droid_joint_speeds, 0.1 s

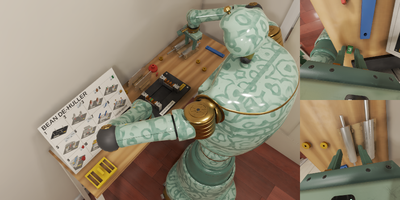R joints 61 56 -77 89 99 -90 -21, 457 -358 63, -1 -1 -100, 99 -16 0, 47. L joints 79 50 -122 119 80 -61 156, 300 203 18, -6 -14 -99, 89 -46 1, 26. Torso joints 434. Base. Camera -138 708 1286, 36 -42 -83, -76 -65 0

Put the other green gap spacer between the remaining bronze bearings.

[0.01, 0.00, 0.00, 0.01, 0.00, -0.01, 0.02, 0.57, -0.08, 0.34, 0.13, -0.34, 0.96, 0.71, -1.55, 0.76, 0.000, 0.000, 0.000, 0.00]
